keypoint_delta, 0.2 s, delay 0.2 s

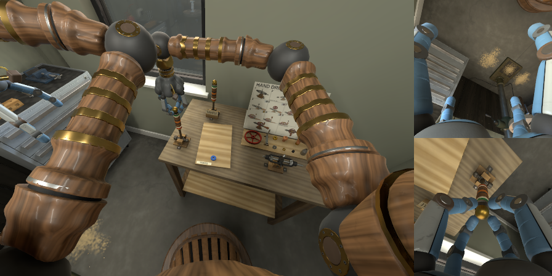R -160 488 568, 0 100 0, -92 0 39, 35, tips 0 -27 179, 27 0 179, 0 28 178, -27 0 178. L -576 334 318, -2 100 5, 88 4 -47, 195, tips 0 110 179, 110 0 179, 0 -110 179, -110 0 179. Camera 761, 0 79 62, 100 0 0

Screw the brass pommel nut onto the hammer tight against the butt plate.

R500500500501501542500501458t500500500i500500500m500500500r499500500 L500500500500500501500500501
